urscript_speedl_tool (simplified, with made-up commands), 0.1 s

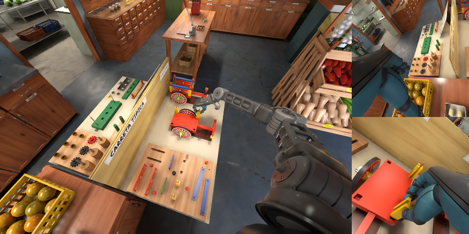R 166 750 580, 0 100 0, -95 0 31, 16, tips 15 30 124, 24 61 125, 6 61 126, -11 43 56. L -463 262 -193, 0 100 0, 33 0 -94, 96, tips 15 12 123, 21 -106 124, 4 -106 125, -13 -107 122. Base. Head -48 55. Camera 1804, 0 82 58, 100 0 0

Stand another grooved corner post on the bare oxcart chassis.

right: speedl(in_tool([0.000, 0.000, 0.000, -0.03, -0.02, 0.00]), a=5)
right: rq_move(252)
right: set_thumb([0.000, 0.000, 0.000])
right: set_index([0.000, 0.000, 0.000])
right: set_middle([0.001, -0.011, -0.001])
right: set_ring([-0.005, 0.009, -0.004])
left: speedl(in_tool([0.000, 0.000, 0.000, 0.00, 0.00, 0.00]), a=5)
left: rq_move(0)
left: set_thumb([0.000, 0.000, 0.000])
left: set_index([0.000, 0.000, 0.000])
left: set_middle([0.000, 0.000, 0.000])
left: set_ring([0.000, 0.000, 0.000])
set_base([0.000, 0.000, 0.00])
set_head([0.00, 0.00])
